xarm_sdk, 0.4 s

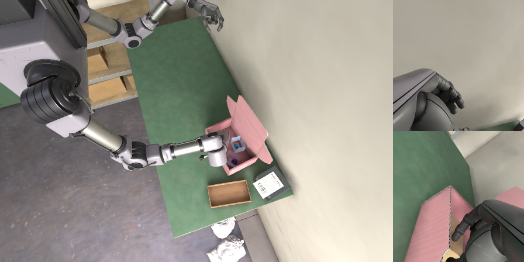R 533 -231 63, 35 7 -93, 18 97 14, 14, tips 15 26 124, 22 66 126, 5 44 74, -11 40 66, -27 38 60. L 600 188 391, 0 -81 -59, -100 1 0, 31, tips 15 -24 124, 23 -70 125, 5 -70 125, -11 -40 66, -27 -37 59. Base. Camera 332 -619 1057, 8 44 -90, 97 -25 -3
right.set_servo_cartesian([533.1, -230.9, 62.6, 171.6, 19.5, 166.9])
right.set_gripper_position(122)
right.move_thumb(15.0, 26.2, 124.1)
right.move_index(22.2, 66.3, 125.5)
right.move_middle(5.0, 43.7, 74.0)
right.move_ring(-11.3, 39.9, 66.4)
right.move_little(-27.1, 37.7, 59.6)
left.set_servo_cartesian([599.5, 188.5, 391.5, -179.8, -54.1, -90.5])
left.set_gripper_position(272)
left.move_thumb(15.2, -24.2, 124.3)
left.move_index(22.5, -69.7, 125.1)
left.move_middle(5.0, -69.9, 125.4)
left.move_ring(-11.3, -40.1, 65.8)
left.move_little(-27.0, -37.4, 59.4)
base.move(0.0, 0.0, 0.0)

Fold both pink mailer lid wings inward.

right.set_servo_cartesian([534.3, -231.1, 113.3, 171.6, 19.5, 166.9])
right.move_thumb(14.6, 25.6, 123.7)
right.move_index(21.9, 66.2, 125.5)
right.move_middle(5.0, 43.5, 73.6)
right.move_ring(-11.5, 39.9, 66.5)
right.move_little(-27.4, 37.7, 59.7)
left.set_servo_cartesian([599.3, 188.6, 391.4, -179.8, -54.1, -90.5])
left.set_gripper_position(275)
left.move_thumb(15.3, -23.9, 124.4)
left.move_index(22.5, -70.3, 125.8)
left.move_middle(5.0, -70.0, 125.6)
left.move_ring(-11.3, -40.1, 65.2)
left.move_little(-27.0, -37.4, 58.7)
